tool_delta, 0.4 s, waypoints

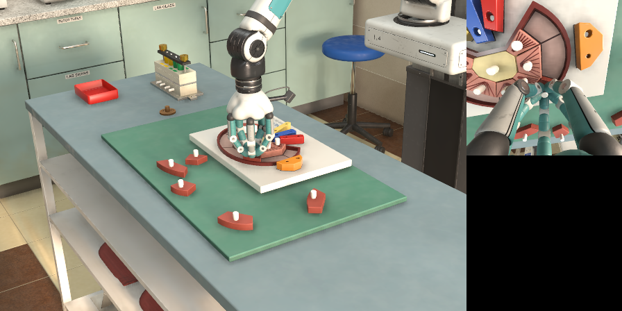R 14 685 1512, 1 100 -1, -60 0 -80, 10, tips 0 -12 146, 12 -4 146, 8 11 146, -8 10 146, -12 -4 145. Base. Camera 1586, -2 42 91, 100 4 0

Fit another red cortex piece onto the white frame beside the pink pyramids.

R500500498500500500509t500495500i504499500m502503500r497504500l496499500
